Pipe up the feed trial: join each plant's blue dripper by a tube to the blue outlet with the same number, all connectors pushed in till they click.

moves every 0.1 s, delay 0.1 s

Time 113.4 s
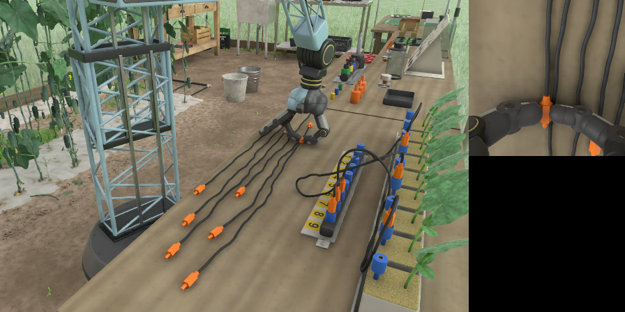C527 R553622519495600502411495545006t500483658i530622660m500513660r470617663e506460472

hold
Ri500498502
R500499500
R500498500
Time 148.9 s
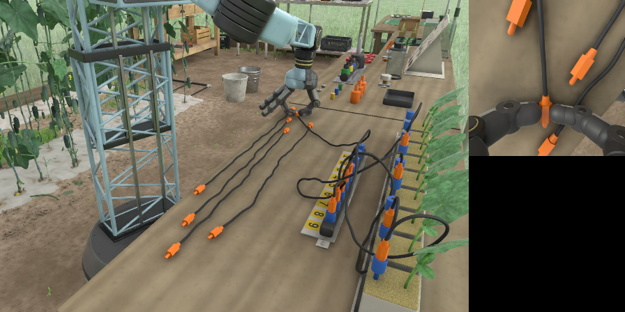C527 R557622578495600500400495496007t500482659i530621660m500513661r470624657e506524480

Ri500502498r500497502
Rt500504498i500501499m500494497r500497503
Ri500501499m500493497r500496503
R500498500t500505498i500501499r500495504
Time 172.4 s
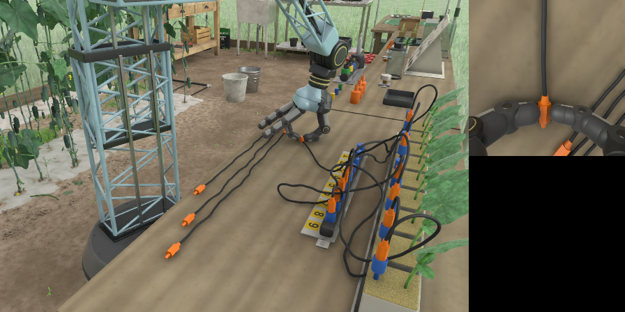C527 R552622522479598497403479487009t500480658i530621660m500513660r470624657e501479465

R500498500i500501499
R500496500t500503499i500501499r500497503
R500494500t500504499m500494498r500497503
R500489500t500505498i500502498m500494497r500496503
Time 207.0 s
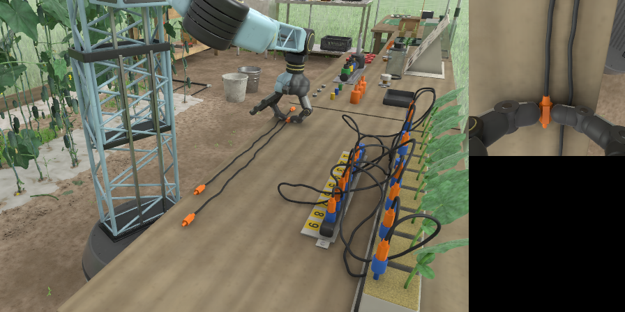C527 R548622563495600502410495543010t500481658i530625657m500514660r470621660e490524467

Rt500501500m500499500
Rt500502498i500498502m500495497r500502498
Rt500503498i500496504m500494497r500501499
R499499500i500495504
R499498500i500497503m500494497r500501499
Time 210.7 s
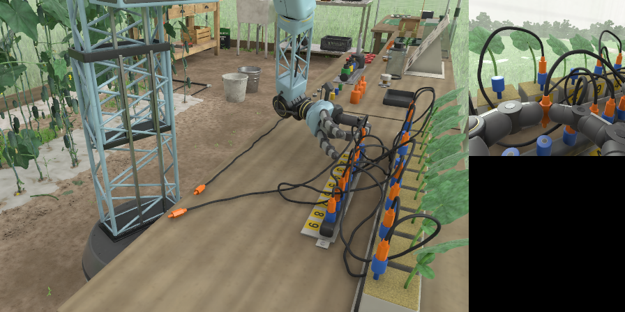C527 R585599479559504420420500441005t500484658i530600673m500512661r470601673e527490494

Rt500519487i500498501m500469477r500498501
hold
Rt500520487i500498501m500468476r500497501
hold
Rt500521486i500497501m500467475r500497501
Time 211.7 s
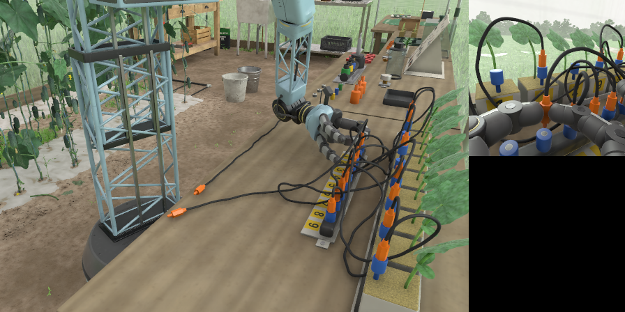C527 R585602479560505420420500440004t500484658i530595675m500512661r470595675e527492494

R499506500
R499507500
R500508500
R500509499
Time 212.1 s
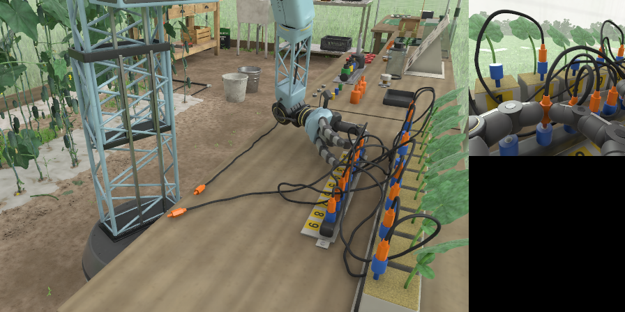C527 R585605479560504420420500440004t500484658i530595675m500512661r470595675e527495494

R500512499
R500514499
R500516499
R500514499
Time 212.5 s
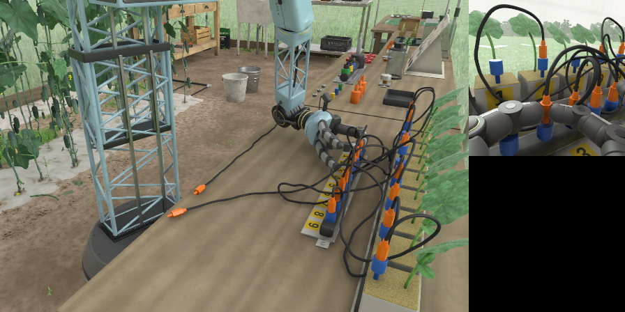C527 R585607479560504420420501440004t500484658i530595675m500512661r470595675e527497495

R500514499
hold
hold
R500506499i500500501m500467475
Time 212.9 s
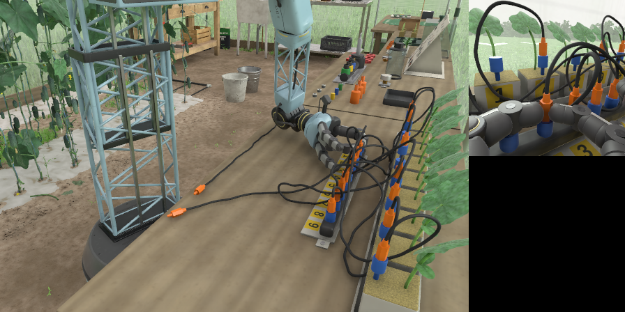C527 R585608480560504420420501440004t500484658i530595675m500512661r470595675e527498495

R501501500t500514491i500507497m500476483r500507497
R501500500t500501497i500519489m500496494r500519489
Rt500491500i500522487m500510498r500523486
Rt500489501i500520487m500512499r500519487
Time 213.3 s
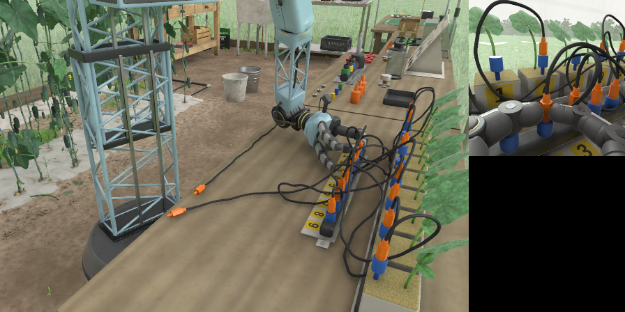C527 R585607480560505420420500440005t500484658i530603672m500512661r470603672e527497495

R499499502t500488502i500513490m500513501r500513490
R492496510t500491501m500506501
R483493521502500502500t500495499m500501500
R475491534509500507500t500500499m500499500
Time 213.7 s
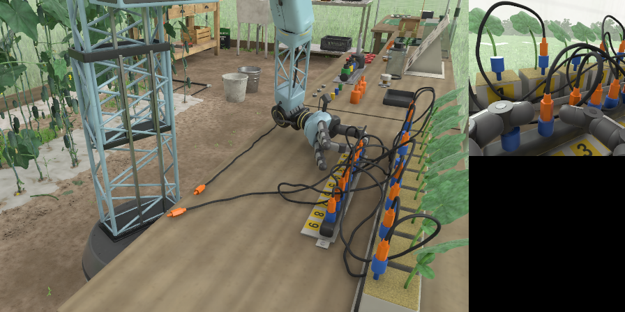C527 R584607481560505420420500440029t500473659i530623659m500525660r470623658e527497495

R470488541515500511500t500502500
R469484541520500515500t500503500
R472481536523500517500
R479475523523500517500t500501500
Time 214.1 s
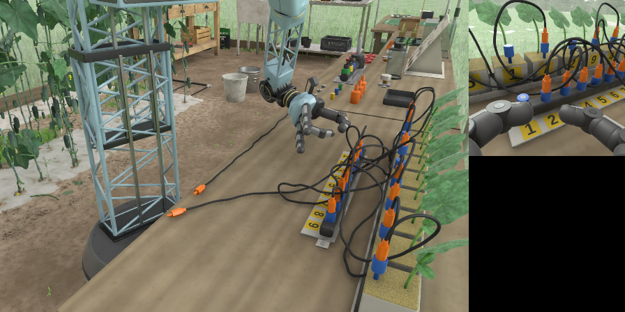C527 R572603497558528423420500440028t500473658i530624658m500524660r470624657e525485490

R485473509521498518500
R481478484514492519500
R473488460507486519500
R467495444502481519500
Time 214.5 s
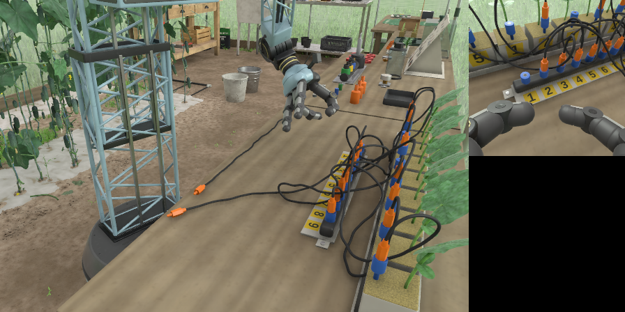C527 R564594501549560437423496436027t500474658i530624658m500524660r470624657e513458479

R464498440500479519500
R461499442500479519500
R459498444500479518500
R456498447500479517500
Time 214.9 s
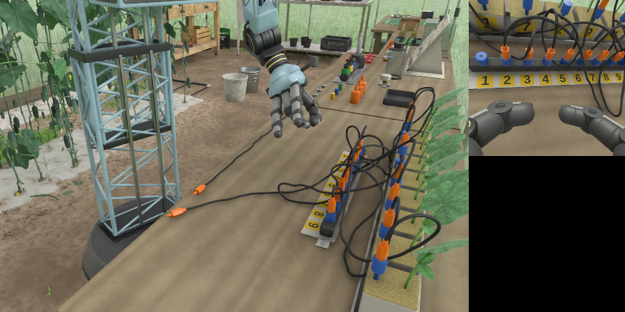C527 R549593478547573451447478418027t500474658i530624658m500524660r470624657e495437470

R454499449500479517500
R452499452500479517500
R450499455501479517500
R447499458502480517500
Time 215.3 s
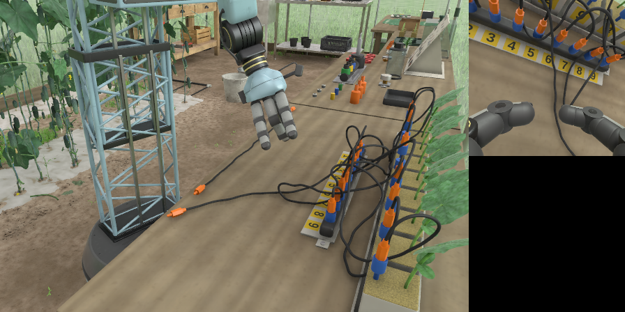C527 R530593457541584464482468407027t500474658i530624658m500524660r470624657e479423468

R446499459502481517500
R446498461503481516500
R445499464504481515500
R442499466505482515500
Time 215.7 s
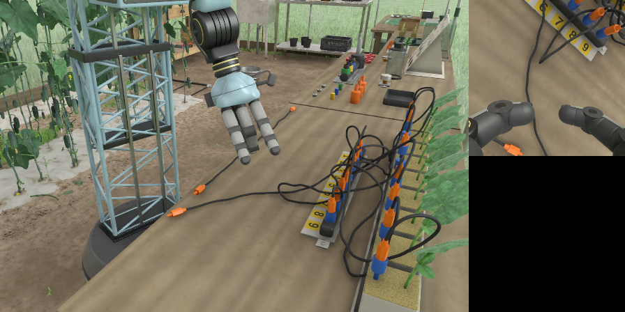C527 R508593440529593476517471406027t500474658i530624658m500524660r470624657e466416466

R441500467506483515500
R443504469506484514500
R444511471506485513500
R455523478505489510500
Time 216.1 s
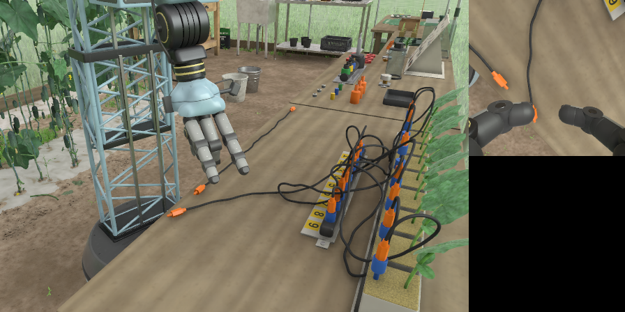C527 R483593426513599489545484412027t500474658i530624658m500524660r470624657e452415461

R471534485504492507500
R486537494502496504500
R495531498
R499518500
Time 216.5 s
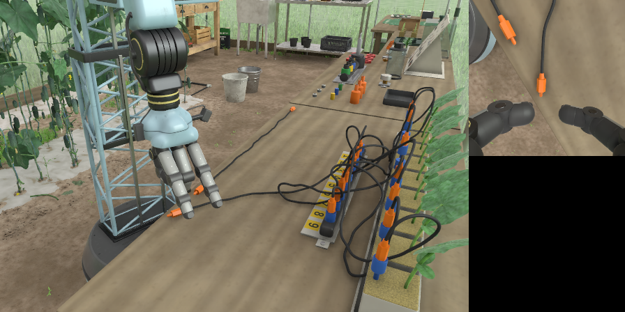C527 R469605419504600497557495418027t500474658i530624658m500524660r470624657e447427454

R501507501
hold
hold
hold
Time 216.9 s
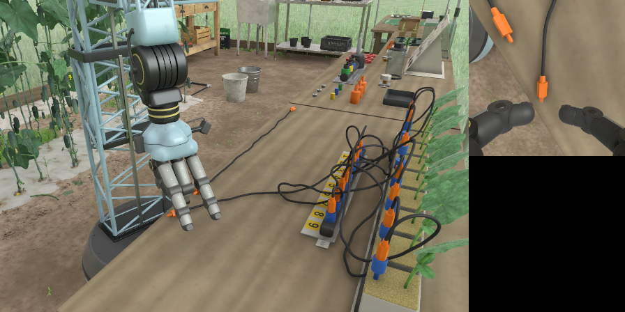C527 R469610419503600496557495418027t500474658i530624658m500524660r470624657e449431452

hold
R501504502
R503509503
R505514505
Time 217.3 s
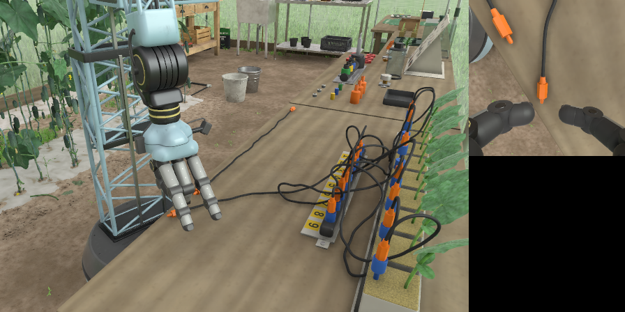C527 R469611420503600496557495418027t500474658i530624658m500524660r470624657e450431452

R505516505
R503516504500501501500
R502515503
R502512502
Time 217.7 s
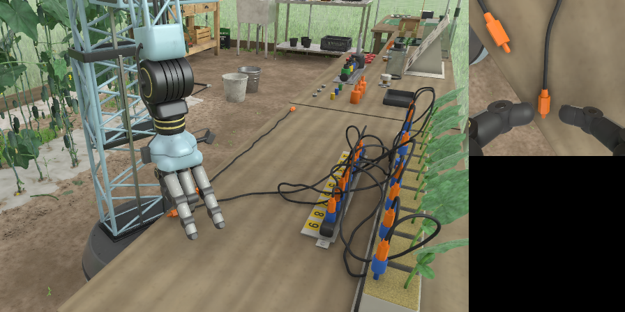C527 R470618421502600496557495418027t500474658i530624658m500524660r470624657e454436451

R501509500t500501500m500498500
R500506500t500505500m500495500
R500505500
Rm500495500
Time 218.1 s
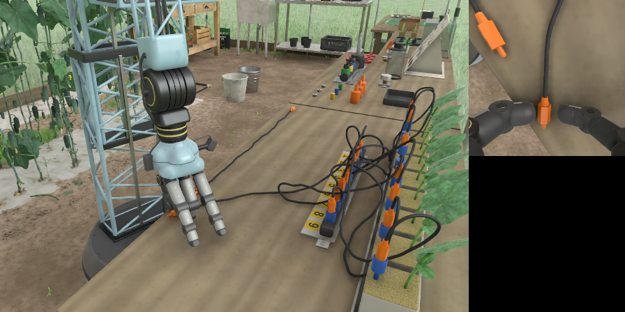C527 R471621422502600496557495418022t500476658i530624658m500521660r470624657e456440450

Rt500503500m500495500
Rt500503500m500495500
Rt500503500m500495500
Rt500504500m500495500
